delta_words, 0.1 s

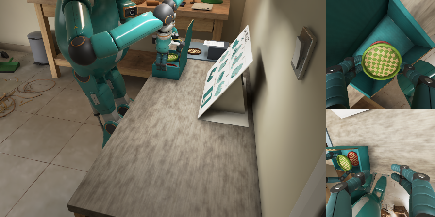R 15 438 984, 4 92 38, -23 38 -90, 47, tips 0 -33 145, 12 31 146, -12 32 147. L 44 503 1221, 5 100 -2, -91 4 -42, 82, tips 0 52 146, 12 -47 146, -12 -47 146. Base. Camera 1383, 1 57 82, 100 -2 0

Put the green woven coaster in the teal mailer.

R right 0 open 1t500500500i500500500m500500500 L right 3 down 28 near 1 tipleft 1 close 15t500466495i500526497m500526497
